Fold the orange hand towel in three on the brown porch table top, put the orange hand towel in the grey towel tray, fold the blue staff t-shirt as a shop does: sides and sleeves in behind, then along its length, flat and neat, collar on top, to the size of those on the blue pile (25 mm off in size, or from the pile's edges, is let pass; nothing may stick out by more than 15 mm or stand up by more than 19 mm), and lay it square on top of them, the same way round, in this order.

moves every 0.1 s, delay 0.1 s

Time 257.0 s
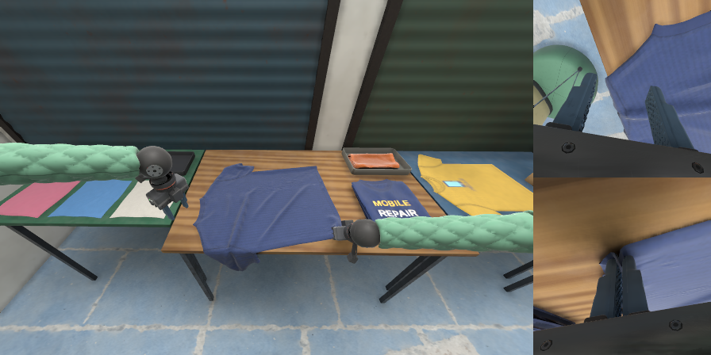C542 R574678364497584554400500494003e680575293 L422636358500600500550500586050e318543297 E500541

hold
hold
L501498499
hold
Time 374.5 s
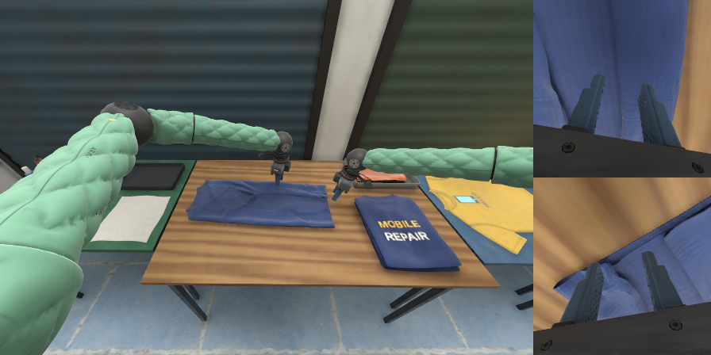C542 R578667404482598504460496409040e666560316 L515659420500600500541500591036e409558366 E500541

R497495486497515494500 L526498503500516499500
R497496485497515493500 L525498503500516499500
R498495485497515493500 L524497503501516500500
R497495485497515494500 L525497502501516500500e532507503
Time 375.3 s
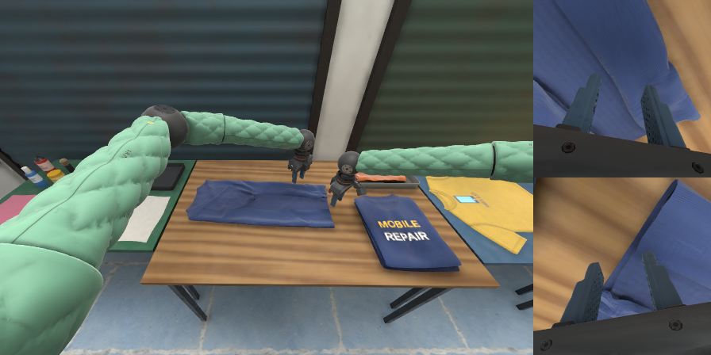C542 R576665392500600500422500437040e664555318 L538659423500600500580501560041e430562369 E500541

R494505489500517500500 L527510502501516499500
R494505489500517500500 L526510502501516499500
R494505489500517500500 L526510502501517500500
R494505489500517500500 L526509502500517500500e541517495
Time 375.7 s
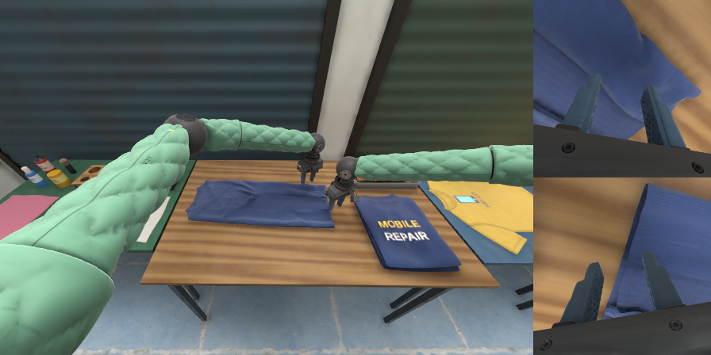C542 R573668388500600500409500459040e664557318 L550664424500600500592500539041e442568369 E500541

R494505488500517500500 L526509502500516500500e540516493
R494505489500517500500 L526509502501516500500e541519492
R494505489500517500500 L527510502501516500500e543521490
R494504489500517499500 L526509502500516499500e543521489
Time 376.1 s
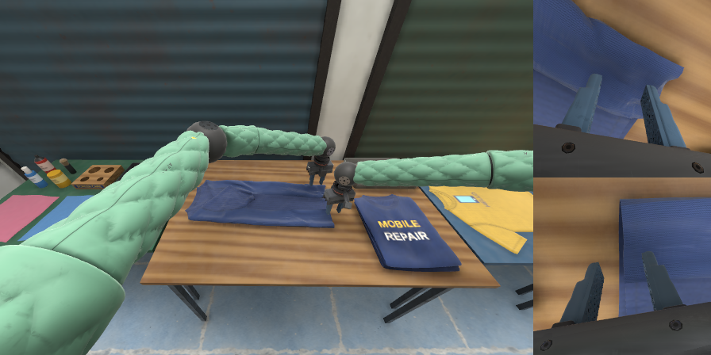C542 R571671383500600500401500484040e664560317 L562669426499600500599501514041e456573367 E500541

R495504489500516499500 L525509501500515499500
R496502494500510500500 L514504500501509500500
R498500497
hold
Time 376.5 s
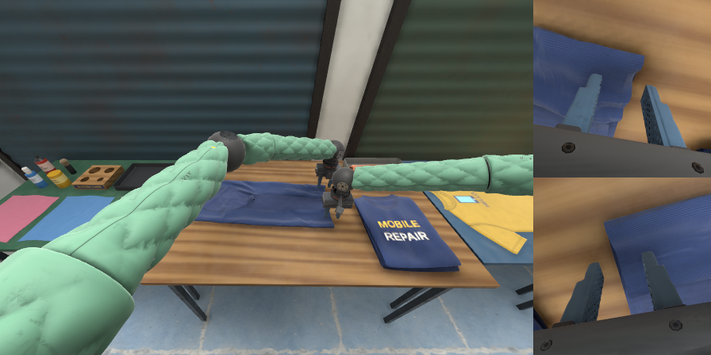C542 R569673379500600500400500507040e663562317 L572673427499600500600501493041e468578364 E500541

hold
hold
hold
R497509498500500504500 L498509497500500504500
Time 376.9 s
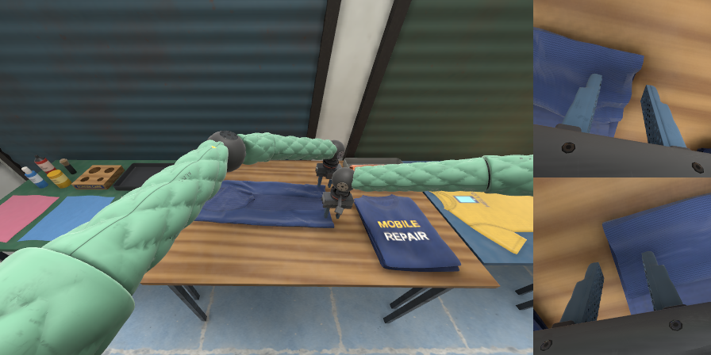C542 R569673379500600500400500507040e664562317 L572673427500600500600500494041e468578364 E500541

R494519497501500508500 L496518495501500508500
R496516497501500506500e499512500 L497516495501500506500
R498508498e496506504 L498507498
R498504498e496503505 L497503500500500500500
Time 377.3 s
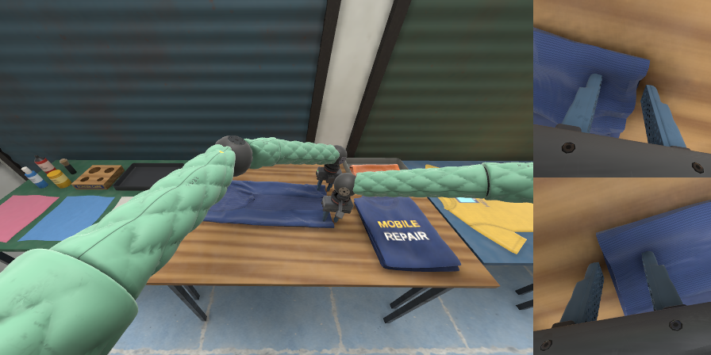C542 R567679379492600500401492507040e664565316 L571680426492600501599508494041e472581362 E500541

R498503498e496506504 L498503499
R499501499e497506503
hold
hold
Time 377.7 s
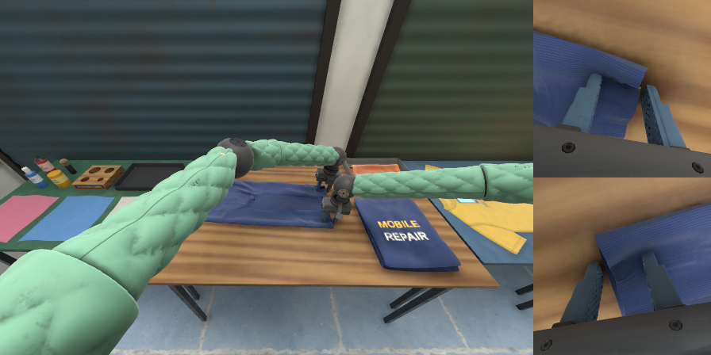C542 R568681379492600501401492506040e664566316 L571681426492600500599508494041e474582362 E500541

hold
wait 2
R499501499
R499501499500500500493 L499500498500500500492
R498501499500500501500 L497500498500500501500
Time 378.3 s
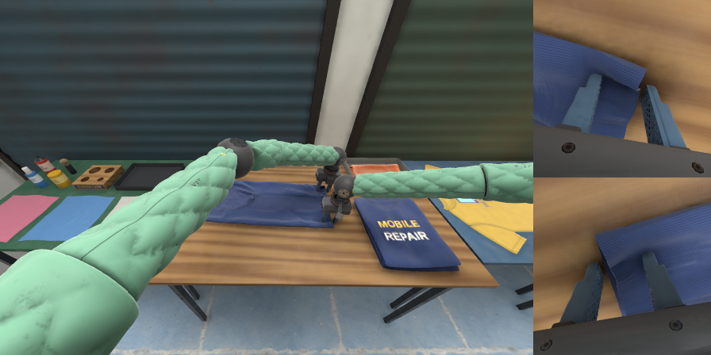C542 R568681379492600501401492506037e664566317 L571681426491600500599509494041e474582362 E500541

R496501499500500502489 L496500499500500501485
R495501499500500502500 L495499499500500502500
R495501499500500503492 L495500499500500503492
R495501499500500504500 L495500499501500504500
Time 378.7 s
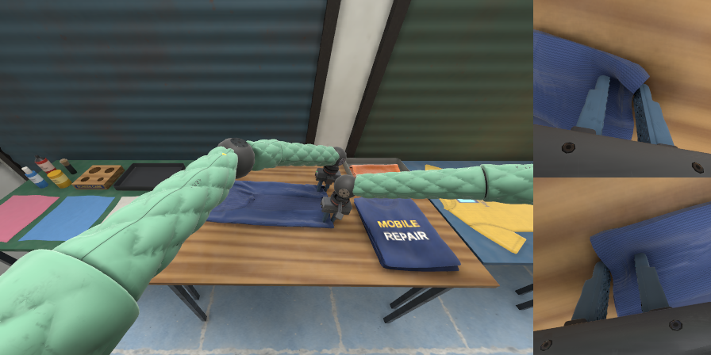C542 R566681379489599501401489506018e665567316 L570681427489599500599511494019e474582362 E500541

R496501499500500504495 L495499498501500504494
R495501499500500503500 L495499499500500504500
R495501499500500502495 L495500499500500502495
R495501498 L495500499500500501500
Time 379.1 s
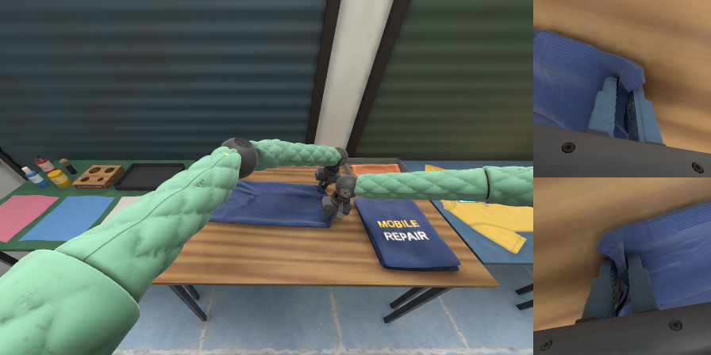C542 R565680380483599501402483506009e665568315 L568681427483599501598517494009e476581361 E500541

R495501498500500500497 L495500499500500500497
R496501498 L495500499
R497501499
hold
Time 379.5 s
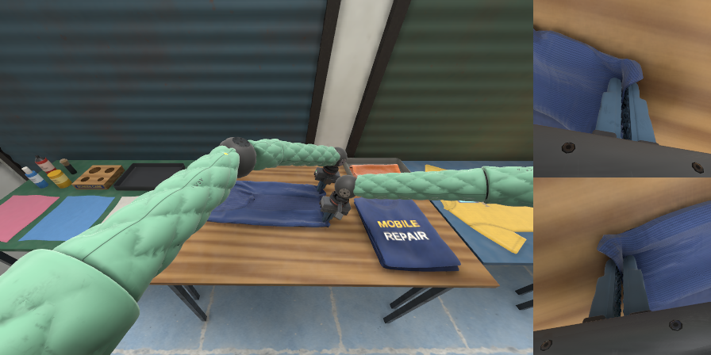C542 R564680380483598501402483506005e665568315 L567680427483598501598517494005e476581362 E500541

hold
R499501498 L498500498500500500490
hold
hold
hold
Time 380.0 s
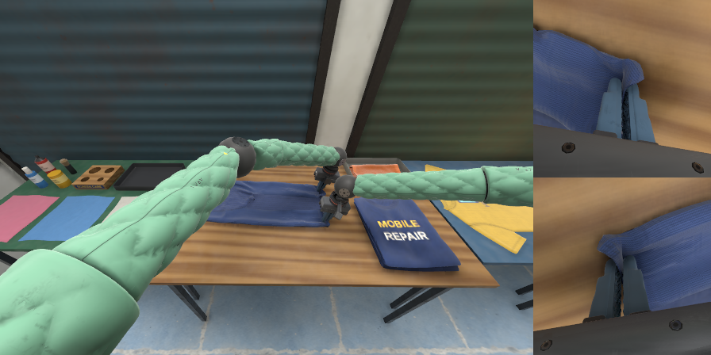C542 R563680380483598501402482506005e665568315 L567680427483598501598517494004e475581362 E500541

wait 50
R498487499499500499500 L497487499500500499500e507497499
R495474499499500498500e498490504 L493474500500500498500
R487470500e494488509 L485469501
R479473500 L478472500
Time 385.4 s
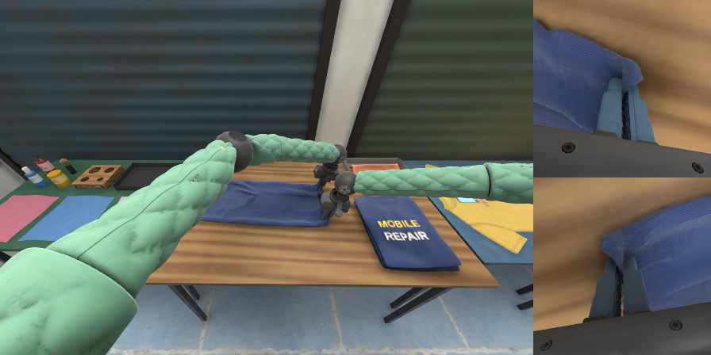C542 R562675379484599501402484506005e665565315 L565676426484599501598516494004e471576363 E500541

R475475500 L475475500
R476476500 L476476501
R476476501 L476476501
R476476500 L476476500
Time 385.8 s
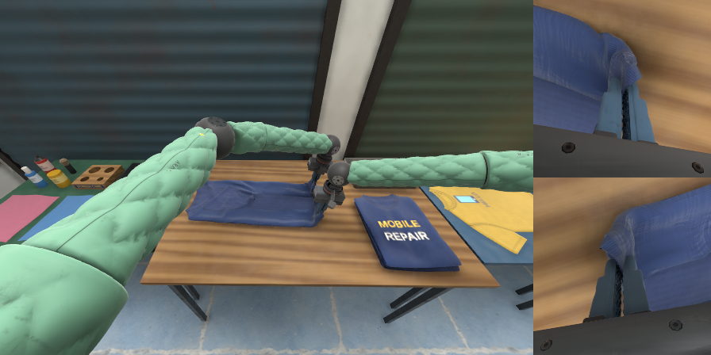C542 R553664380484599501401484506005e662561320 L556665427485599501599515494004e460568367 E500541

R476476500e485492517 L476476500e484488502
R476477500500500499500 L477476500500500499500
R476477500 L477477500
R476478500500500499500 L476478500
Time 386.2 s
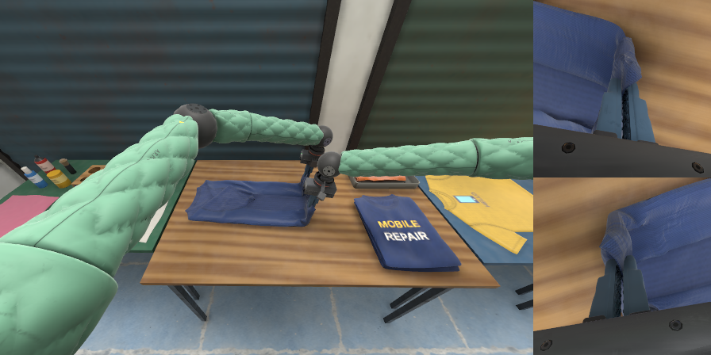C542 R543654381485599501401485506005e657557326 L546655428485599501599515494004e447560369 E500541

R477478501 L476477501500500499500
R477478501500500499500 L477477501
R477477500e481490517 L477476500500500499500e486490500
R477477500500500499500 L477477500
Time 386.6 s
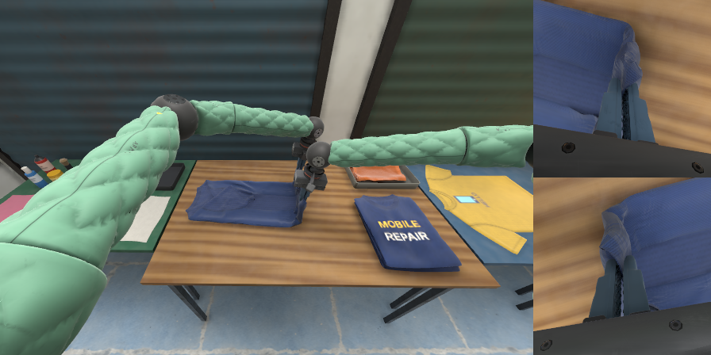C542 R532644381487599501401486506005e649551333 L535644428486599501599514494004e434552369 E500541

R477476500 L476477500500500499500
R476477500500500499500 L476477500
R476479500500500498500 L477479501499500499500
R476481501500500498500 L477480501499500498500e485495498
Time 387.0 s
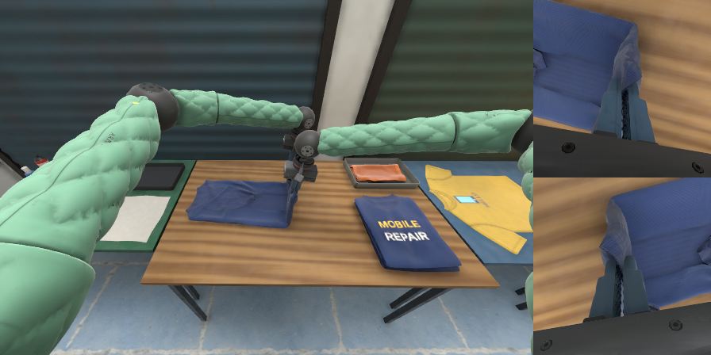C542 R522634382488599501401488506005e642546339 L525635429488599501599512494004e423547368 E500541

R477481501500500498500 L477481500500500497500
R477480500500500498500e475490516 L477479500500500497500
R477480499500500498500 L477480500500500498500
R477480500500499498500 L477480500500500498500
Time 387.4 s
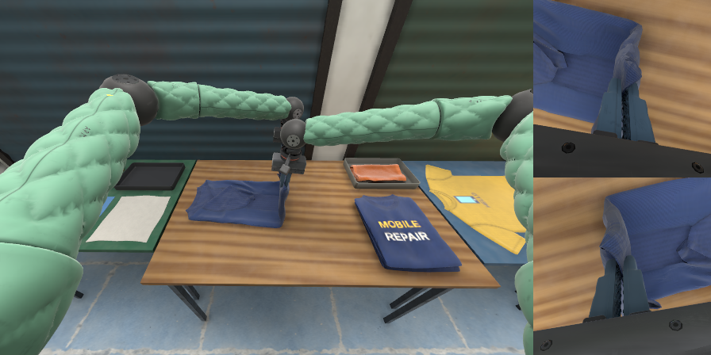C542 R514627382491600500401491507005e635542344 L517628429491600500599509494004e414543366 E500541

R477481500500500497500 L477481500500500498500
R477482501500500497500 L477481501500500498500
R477484500500500498500 L477484500500500498500e485499496
R477488500500500498500e474495513 L477488500500500498500e485501496
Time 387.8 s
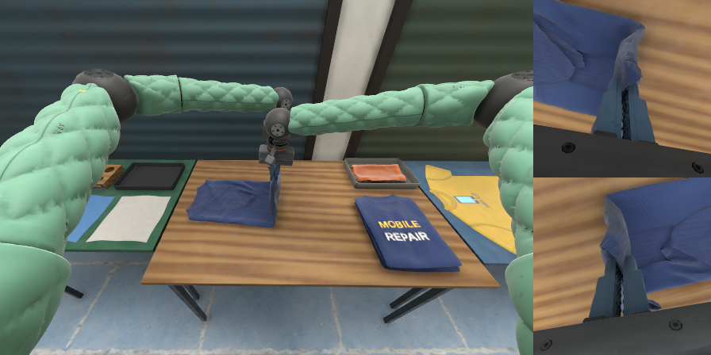C542 R504619383495600500400495506005e626537349 L507619430494600501600506494004e404540364 E500541

R477491500500500498500e472496513 L477490500499500497500e484503496
R477491500500500498500e472499513 L477491500499500497500
R476490500500500498500e473498512 L476491501500500498500
R476491500500500497500 L476491501500500498500
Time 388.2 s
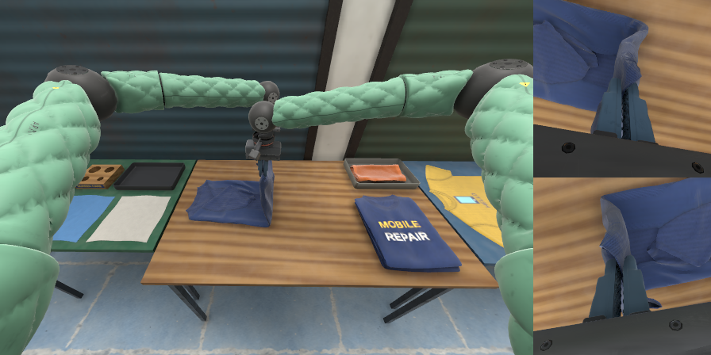C542 R493615384498600500400498506005e613532355 L496615431498600500600502494004e392537360 E500541

R474497500500500497500 L475496500500500497500
R471502501500500496500 L471502500500500496500
R469504501500500495500 L469505501500500495500
R470505501500500496500e459504512 L470505501500500495500e480512493
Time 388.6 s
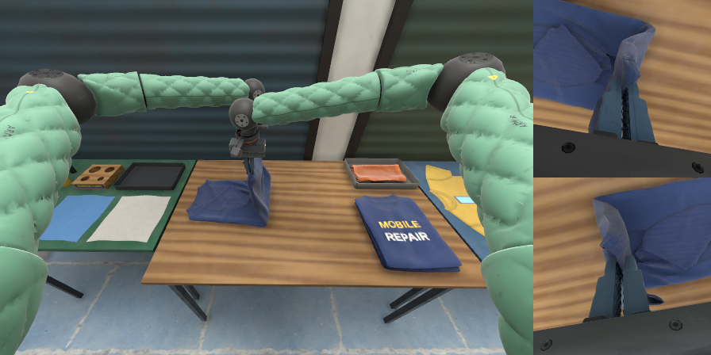C542 R483614385503600500400503506005e602532359 L486614432502600500600498494004e383539356 E500541

R474510500500500497500e462508511 L474509501500500496500
R478514500500500497500e466513510 L478514500500500497500
R482517500500500497500e469516509 L481517500500500497500
R481518500500500498500e468516508 L481518500500500497500
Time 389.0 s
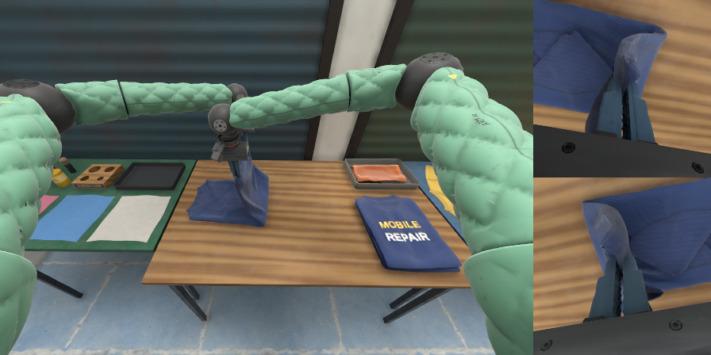C542 R470620386510600499401510507005e584534364 L473620433509600500599491494004e372544351 E500541

R480517499500500498500 L481517500500500497500
R480516499500500497500 L481516500500500497500
R480517500500500497500 L480516500500500497500
R481517500500499498500 L481516500500500498500
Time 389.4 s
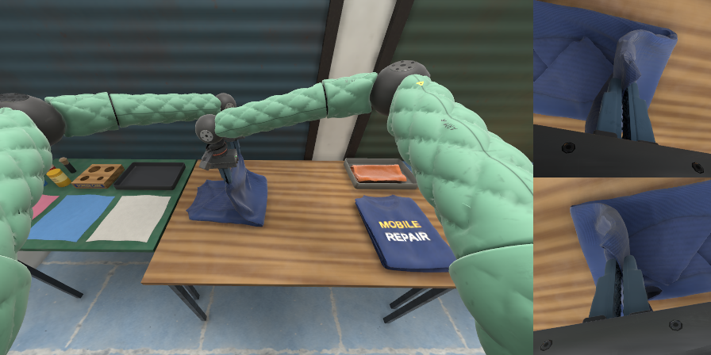C542 R462627386514599499401514507005e575537366 L465628433513599499599487494004e367549348 E500541

R490509499 L489509500500500499500
hold
hold
hold
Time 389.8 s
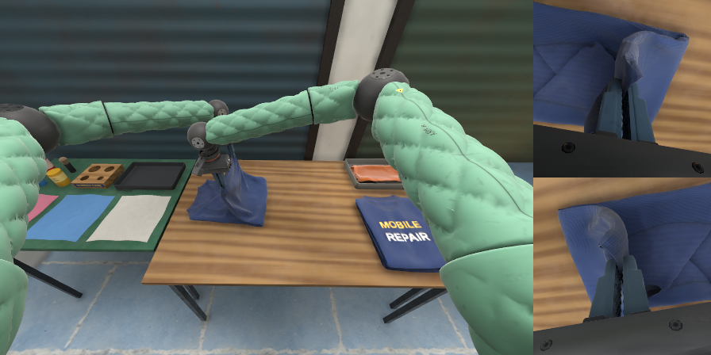C542 R458633386516599499401516506005e569540367 L460633433516599499599484494004e364552346 E500541

R500498499
hold
hold
hold
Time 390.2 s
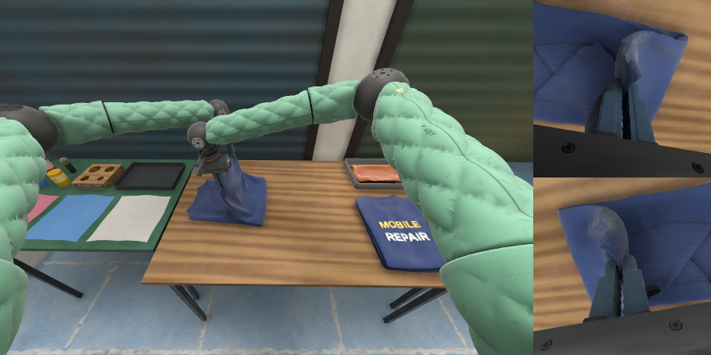C542 R457632386515599499401515506005e568540367 L460632434515599499599485494004e363552346 E500541

hold
hold
hold
hold
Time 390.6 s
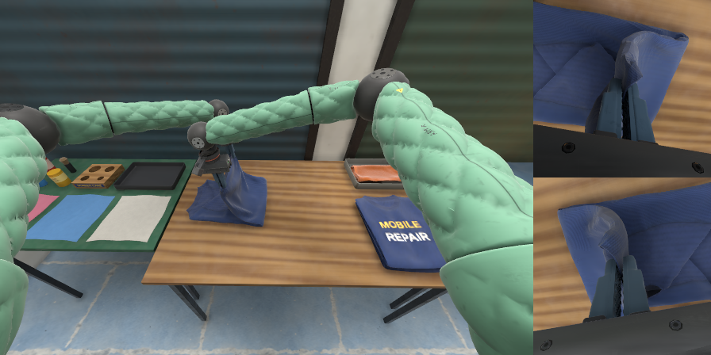C542 R457632386515599499401515506005e569540367 L460632433515599499599485494004e363552346 E500541

hold
hold
hold
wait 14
R494506499500501499500 L494506499500500499500
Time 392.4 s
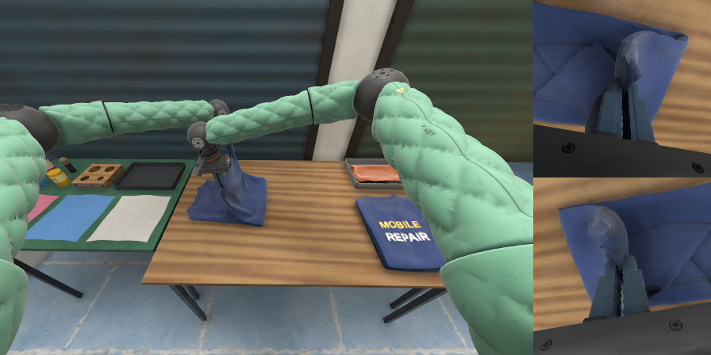C542 R457632386515599499401515506005e568540367 L460632433515599499599485494004e363552346 E500541

R487513500e477512502 L486513500e498512500
R483516500500500498500e473515502 L482516501500500498500e498512499
R483515501e473518502 L483515501
R484516500500500499500e476519501 L485515500500500499500
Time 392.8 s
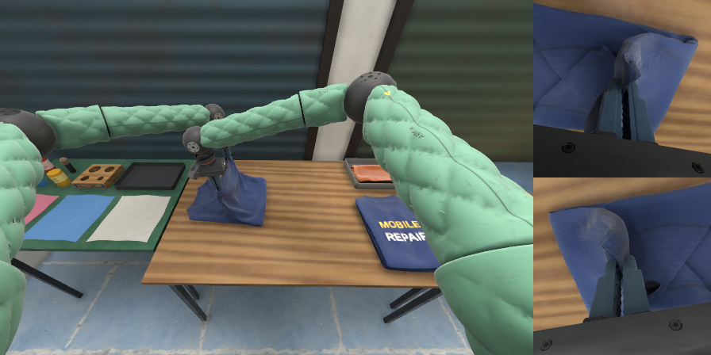C542 R451639387518598498402518506005e559545368 L454639434517598499598483494004e360555343 E500541

R486515500500500499500e476517500 L486514500500500499500
R486515500 L485515500500500498500
R484514500501500499500 L484514500
R484515500 L484515500
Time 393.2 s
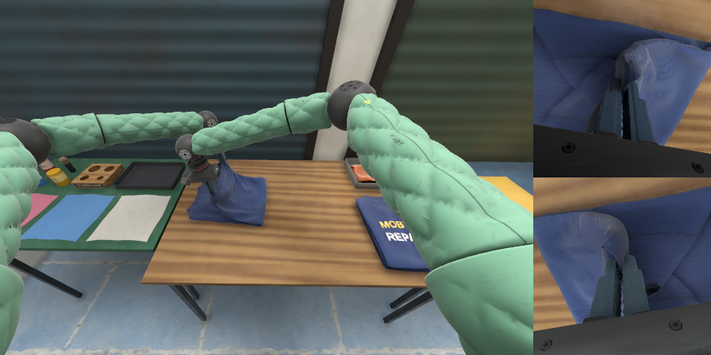C542 R444645388519598498402519506005e550549368 L447646435520598498598480494004e356560341 E500541

R484515500500500499500 L485515501501500499500
R486516500500500498500 L486515501500500498500
R487517500 L486517500500500498500e502514501
R487516500500500499500 L487517500
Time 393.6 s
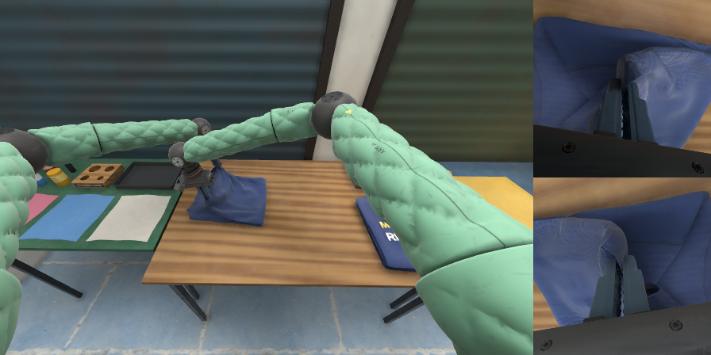C542 R438652388522598498403522506005e543554367 L441652435521598498598479494004e355563339 E500541

R487517499500500499500 L488517499500500499500
R487517499500499499500e473519494 L488517499500500498500
R488517500500500498500e473518494 L487516500
R488518499e475519493 L488517500
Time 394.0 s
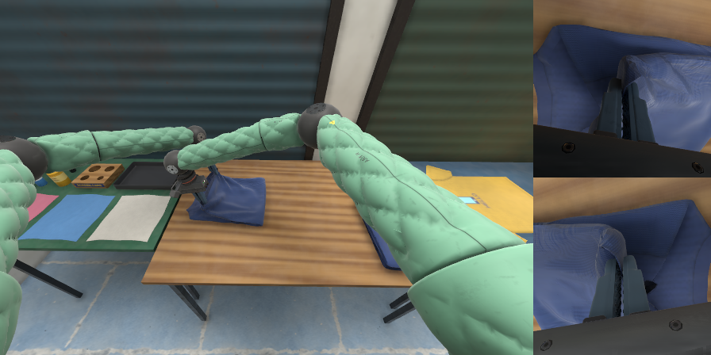C542 R432662388523597498403523506005e535561366 L435662436523597498597476493004e353568337 E500541

R489519499 L489519499500500499500
R490515501501500499500 L490514501
R491519499 L490519499500500499500
R492518499 L492518500
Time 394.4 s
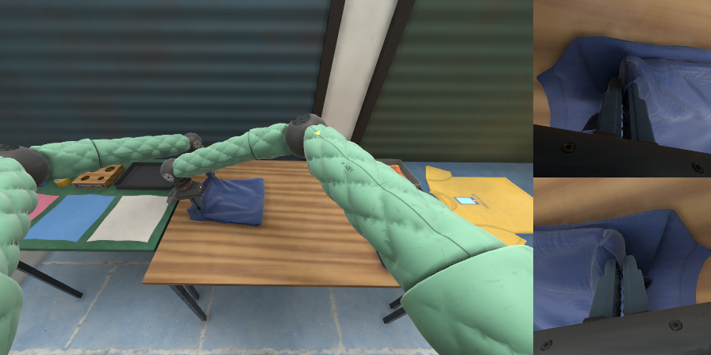C542 R427670389526597498404526507005e527567364 L430670436525597498597475493004e352572336 E500541

R495517499 L494517499
R498510499500499500500 L498511498
R500502499
hold
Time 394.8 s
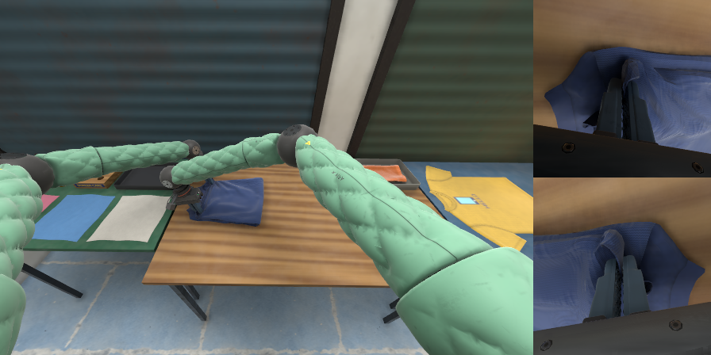C542 R424677389526596498404526506005e523572362 L427677436526597498596474493004e353577335 E500541

R501499498500500500490 L501499499
hold
hold
hold
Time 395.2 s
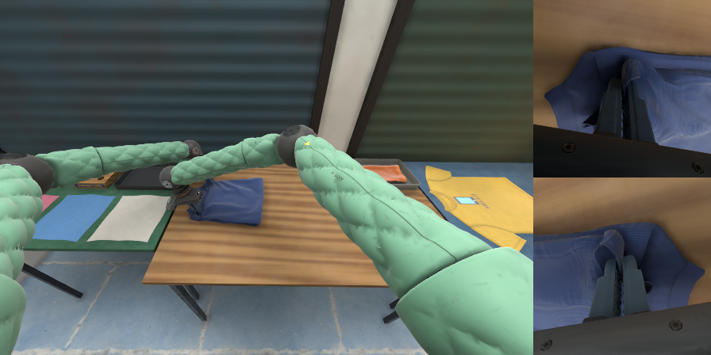C542 R424677389527596498404527506004e522572362 L427677436526597498596474493004e352577335 E500541

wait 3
R501499499
hold
hold
R499499499500500504510 L499499499500500503510
R497499499501500507518 L497499499501500506518e510498509
R497500499501500508500 L497499500501500508500
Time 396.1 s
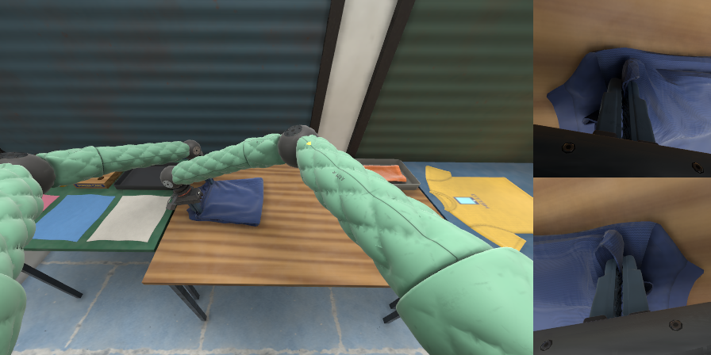C542 R423677389523597498403523506004e524573362 L426678436523597498597477493004e353576336 E500541

R496500499500500509523e505508501 L496498500500500509527
R495498500500500510500 L495497499500500510500
R494497500501500511512 L494496499501500511512
R494497499501500512500 L495496499501500512500
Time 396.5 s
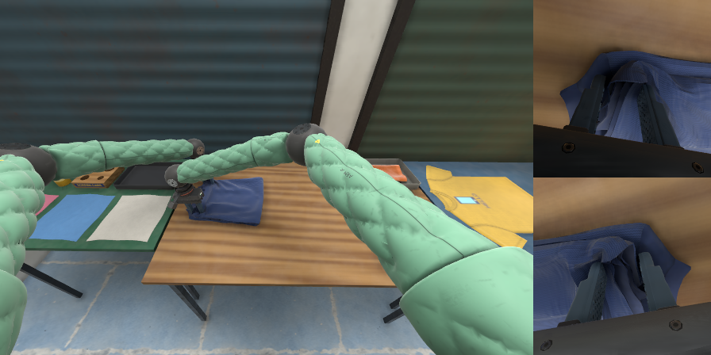C542 R420677389507600499400508506046e531573364 L423677437507600499600493493046e356571338 E500541

R494496499501501512510 L495496499501500512511e518494515
R495496499501500512500 L495495500501500511500
R496496500501500511500 L495496499501500511500
R498497499500500506500 L497497499
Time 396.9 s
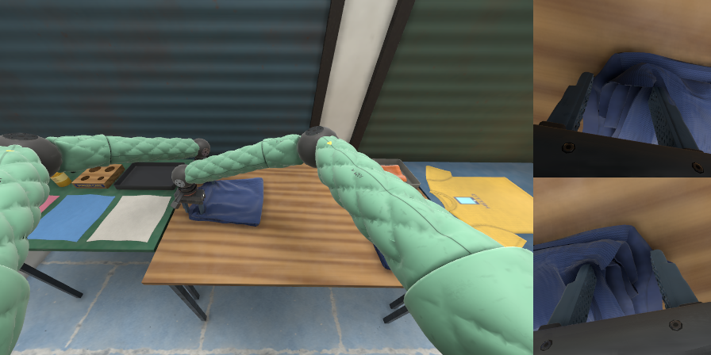C542 R418677389492600501401492506056e538575365 L421677437492600501599508493057e358567341 E500541

hold
hold
hold
L501498499500500501500
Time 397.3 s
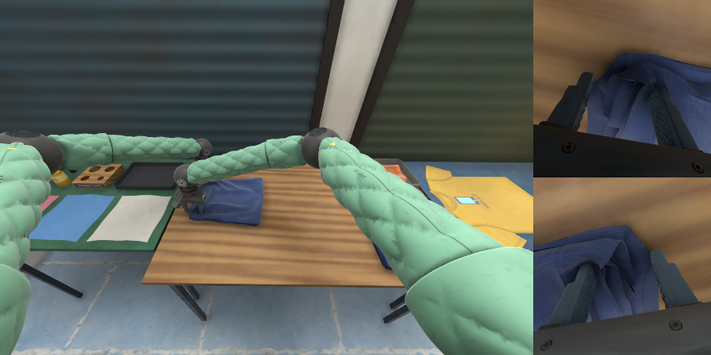C542 R417676389488599500401488506056e540576365 L420676437488599501599512493057e360566342 E500541

L502498499
R502498499
R503498499
hold
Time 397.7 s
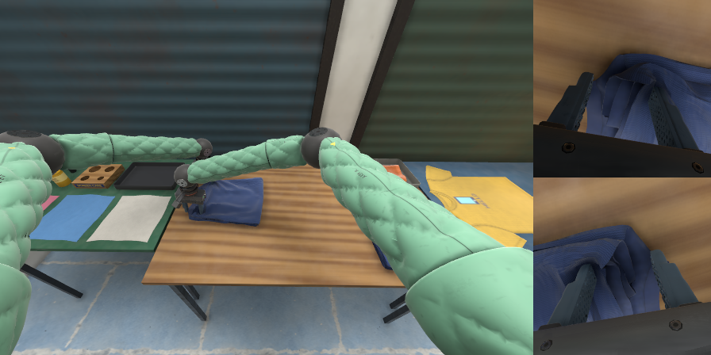C542 R417676389488599500401488506056e540576365 L420676437488599501599512493057e360566343 E500541

hold
L500498499
R496499498 L496498500
R492499497 L492499501
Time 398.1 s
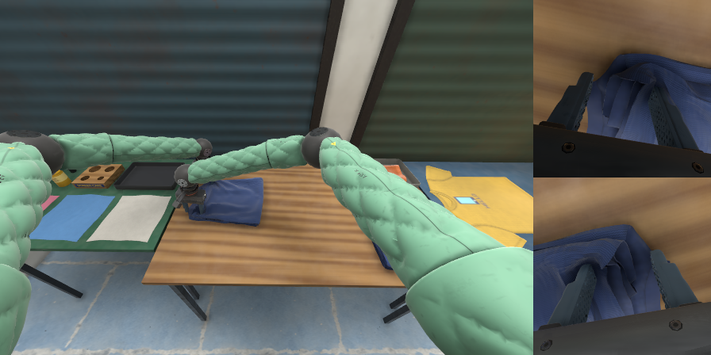C542 R418676389488599500401488506056e541576365 L420676437488599501599512493057e360566343 E500541

R489499496 L490499502
R489498497 L489498503
R490498497 L489498503
R490498496e483505496 L490498503
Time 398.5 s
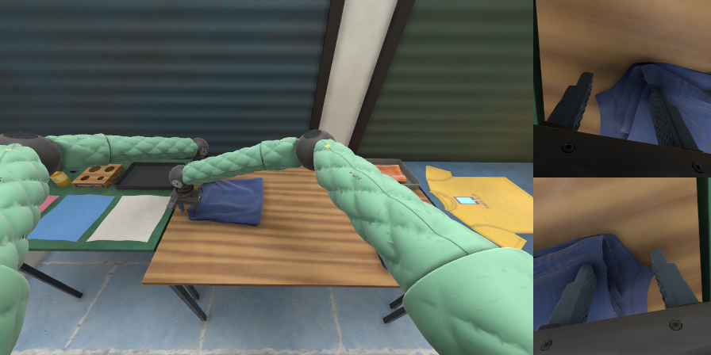C542 R413677388489599500401489506056e537577365 L415677438488599501599512493057e359567342 E500541

R490498496 L491498503
R490498497 L490498503e507505505
R490499497 L490498502
R490499496 L491498502
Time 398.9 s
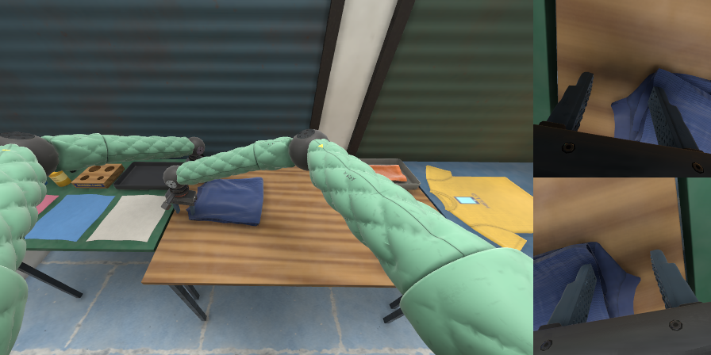C542 R407677387488599500401488506056e531577363 L410676440488599501599512493057e358566341 E500541

R491499496 L491499502
R491498497 L492498503
R493495498 L494495502
R495491499 L496492500
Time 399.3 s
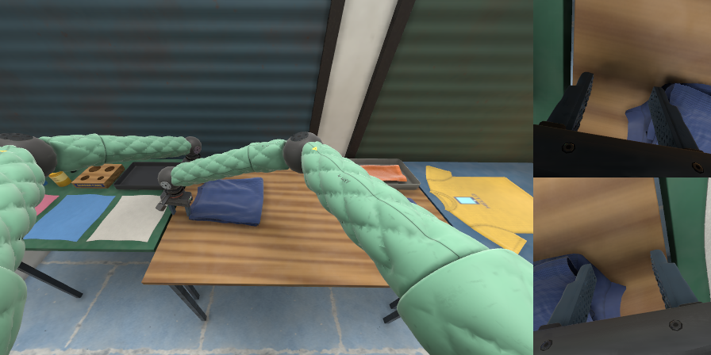C542 R403676386488599500401488506056e527578362 L406676442488599501599512493057e357567340 E500541

R497490500 L496489499
R498490499 L497489498
R503490499 L502490498
R508489500 L508490497
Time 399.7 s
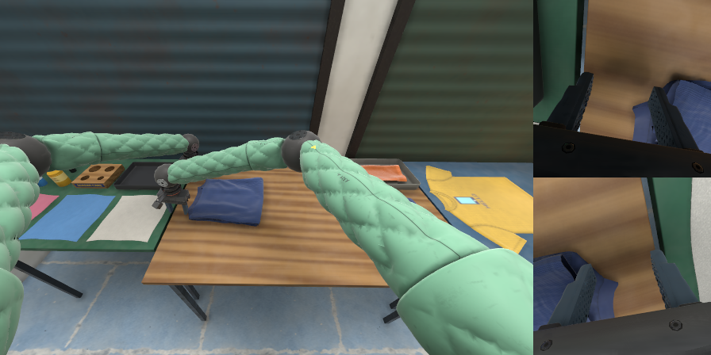C542 R402673386488599500401488506056e526577362 L405673442488599501599512493057e355565339 E500541

R511490501 L511489497
R511490499 L511489497
R511490500e503498501 L510489497
R510490500 L509490497
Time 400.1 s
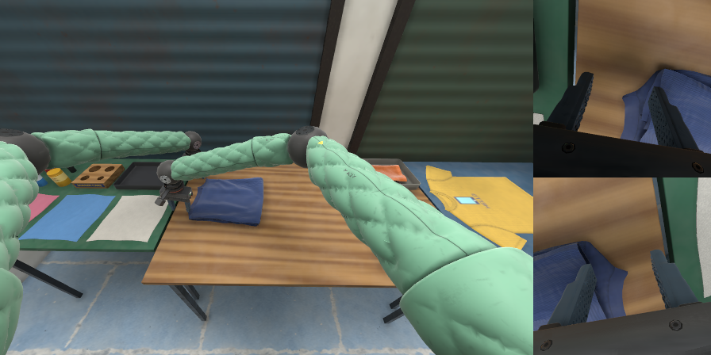C542 R406669387488599501401488506056e531574364 L409669441488599501599512493057e356564339 E500541

R506493499 L506494497
hold
hold
hold
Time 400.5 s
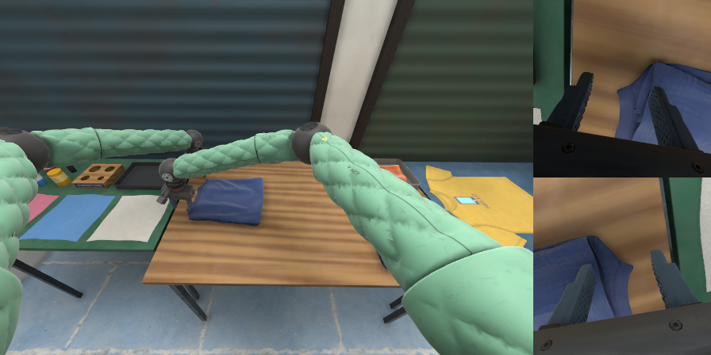C542 R408667387488599501401488506056e533572365 L410668440488599501599512493057e356563340 E500541

R501498499
hold
L502497499
L503496499
hold
